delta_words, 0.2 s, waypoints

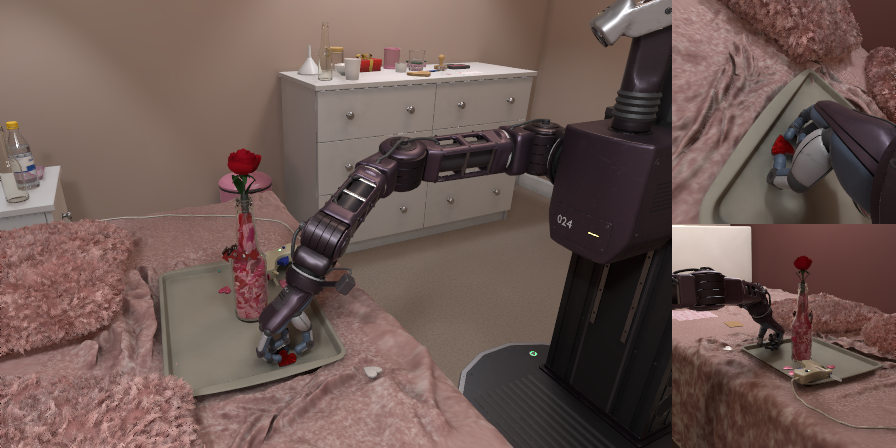R -70 508 597, 15 99 -6, -91 12 -40, 12, tips 14 23 89, 14 57 91, 5 37 55, -10 38 96, -18 34 45. Camera 514, 0 42 91, 100 -1 0

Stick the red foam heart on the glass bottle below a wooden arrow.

R down 1 tipaway 0 open 1t500499501i500500500m500500500r501502500l500500500
